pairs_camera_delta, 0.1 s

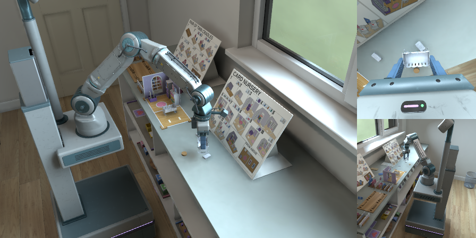R 102 92 1455, 5 82 58, -2 58 -82, 62. Base. Camera 1710, -5 -82 -57

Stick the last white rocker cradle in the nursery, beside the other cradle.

position x=-18 y=-22 z=+34 rotation rx=+0.6 ry=+8.0 rz=+6.0 grip=-3 | base forward=+0 left=+0 turn_left=+0.0
